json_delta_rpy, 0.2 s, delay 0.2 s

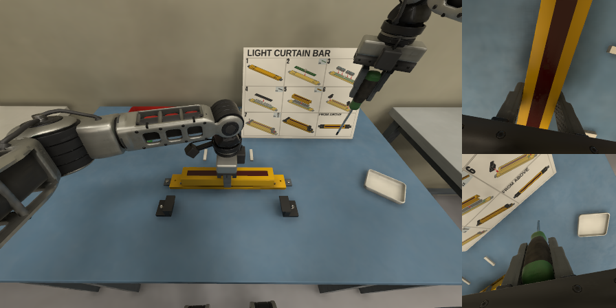R 526 -361 227, 0 0 -100, -48 -88 0, 29. L 413 -6 36, 0 0 -100, 100 -5 0, 43. Base. Head -2 49. Camera 118 -3 470, 66 -3 -75, -4 -100 0

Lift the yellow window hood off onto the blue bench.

{"right": {"grip": 0.17}, "left": {"position": {"x": 0.0, "y": 0.0, "z": 8.9}, "grip": 0.30}}
